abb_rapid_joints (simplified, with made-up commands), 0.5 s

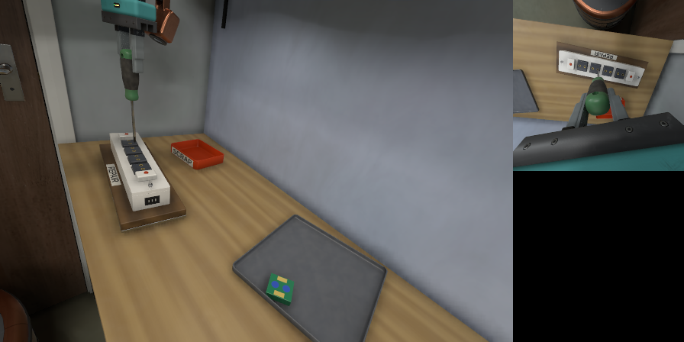R joints -21 -5 89 0 95 -16, 563 192 309, 0 0 -100, -60 80 0, 33. Camera 584 -435 389, 43 78 -45, 90 -39 19
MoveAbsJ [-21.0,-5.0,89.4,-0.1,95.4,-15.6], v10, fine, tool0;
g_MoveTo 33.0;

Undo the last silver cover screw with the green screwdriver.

MoveAbsJ [-28.9,-3.4,87.7,0.1,95.3,55.3], v150, fine, tool0;
g_MoveTo 0.4;
